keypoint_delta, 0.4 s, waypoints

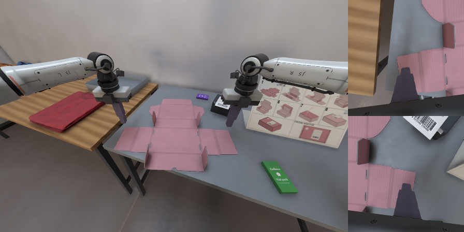R 256 372 390, 0 100 1, 100 0 -5, 0. L -241 372 411, 1 100 1, 100 -1 -4, 0. Base. Head 0 40. Camera 1236, 0 64 77, 100 0 0

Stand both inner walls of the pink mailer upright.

R544527460500500498500500498 L455527464498501498498501498 B500500500
